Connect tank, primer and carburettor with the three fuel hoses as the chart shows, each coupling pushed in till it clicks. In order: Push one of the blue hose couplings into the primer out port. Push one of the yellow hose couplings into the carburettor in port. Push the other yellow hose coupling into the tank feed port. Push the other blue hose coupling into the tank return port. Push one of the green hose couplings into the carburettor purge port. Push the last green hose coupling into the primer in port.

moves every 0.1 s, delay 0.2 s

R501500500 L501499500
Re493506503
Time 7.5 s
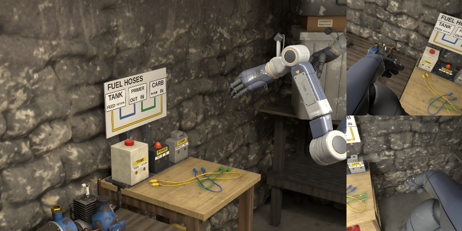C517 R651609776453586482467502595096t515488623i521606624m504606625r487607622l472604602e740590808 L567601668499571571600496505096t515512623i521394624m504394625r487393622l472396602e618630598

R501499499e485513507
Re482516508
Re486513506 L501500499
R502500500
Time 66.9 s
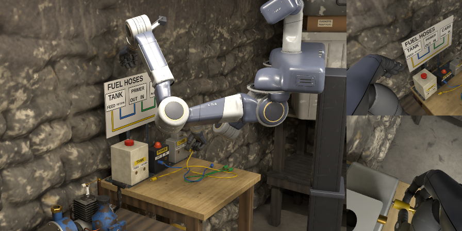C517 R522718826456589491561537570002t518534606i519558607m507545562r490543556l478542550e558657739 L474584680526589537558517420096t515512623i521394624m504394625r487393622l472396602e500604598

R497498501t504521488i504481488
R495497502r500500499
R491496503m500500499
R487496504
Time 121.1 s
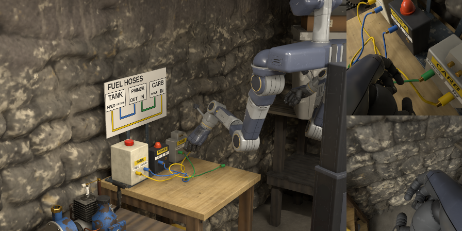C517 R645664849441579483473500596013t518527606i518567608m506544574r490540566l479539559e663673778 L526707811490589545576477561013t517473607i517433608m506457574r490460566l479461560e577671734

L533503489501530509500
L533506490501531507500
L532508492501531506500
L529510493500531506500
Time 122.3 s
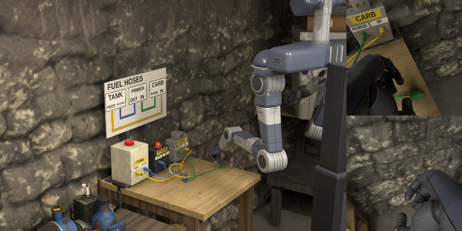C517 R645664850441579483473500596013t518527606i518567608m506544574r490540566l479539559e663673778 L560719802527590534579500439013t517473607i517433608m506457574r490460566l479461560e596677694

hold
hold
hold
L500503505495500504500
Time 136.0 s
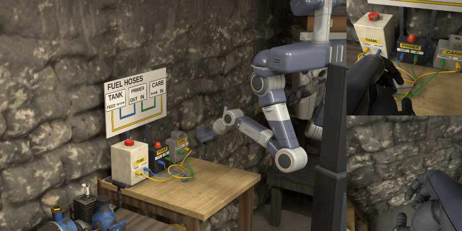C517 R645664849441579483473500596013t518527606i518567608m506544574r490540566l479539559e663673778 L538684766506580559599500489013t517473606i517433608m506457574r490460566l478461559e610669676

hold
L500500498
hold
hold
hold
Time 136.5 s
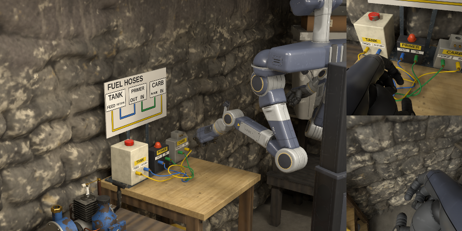C517 R645664849441579483473500596013t518527606i518567608m506544574r490540566l479539559e663673778 L538684766507581559599500489013t517473606i517433608m506457574r490460566l478461559e610669676

hold
hold
hold
hold
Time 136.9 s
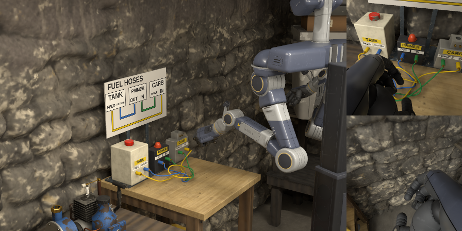C517 R645664849441579483473500596013t518527606i518567608m506544574r490540566l479539559e663673778 L538684766506581559599500489013t517473606i517433608m506457574r490460566l478461559e610669676

hold
hold
hold
hold
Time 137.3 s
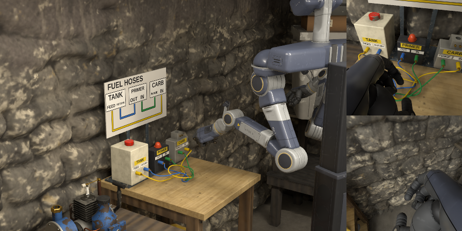C517 R645664849441579483473500596013t518527606i518567608m506544574r490540566l479539559e663673778 L538684766506581559599500489013t517473606i517433608m506457574r490460566l478461559e610669676

done
